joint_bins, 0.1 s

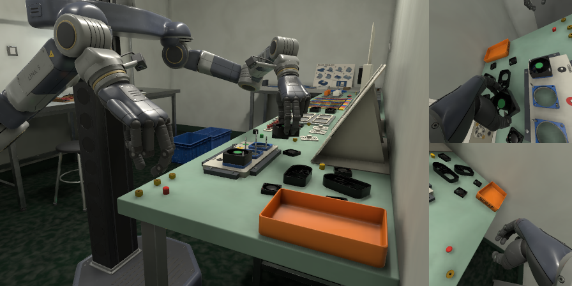R joints 84 60 -61 104 61 -85 4, 450 -416 100, 0 0 -100, 100 0 0, 23, tips 15 28 124, 24 66 126, 6 66 125, -10 40 66, -22 39 59. L joints 22 75 -67 75 76 -71 -11, 573 11 100, 0 1 -100, -53 85 1, 55, tips 15 -12 124, 24 -82 125, 6 -82 125, -10 -42 56, -22 -41 51. Torso joints 477. Base. Camera 775 -791 267, -45 85 -26, 88 47 0

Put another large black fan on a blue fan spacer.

128 129 128 128 128 128 128 62 128 128 128 128 128 128 128 128 128 128 128 128 128 128 128 133 129 124 141 118 127 152 106 128 128 128 128 128 128 128 128 128 128 128 128 128 128 128 127 128 128 128
